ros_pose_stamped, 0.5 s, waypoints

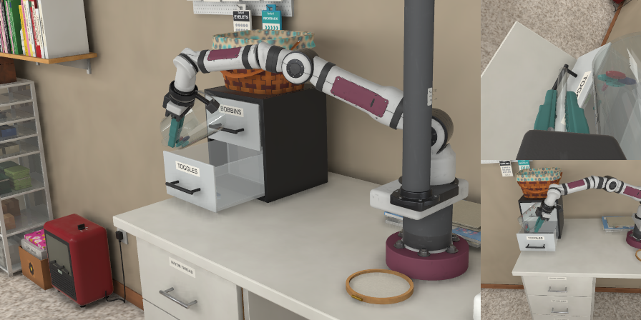R 634 188 210, 50 -9 -86, 36 -88 30, 10. Camera -765 1143 636, 74 -62 -28, -65 -75 -5
pose: {position: {x: 0.6335, y: 0.1884, z: 0.2095}, orientation: {x: 0.940, y: 0.219, z: 0.239, w: 0.105}}
gripper: {position: 0.0097}

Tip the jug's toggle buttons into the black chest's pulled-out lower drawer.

pose: {position: {x: 0.6409, y: 0.1859, z: 0.2081}, orientation: {x: 0.938, y: 0.219, z: 0.245, w: 0.107}}
gripper: {position: 0.0000}
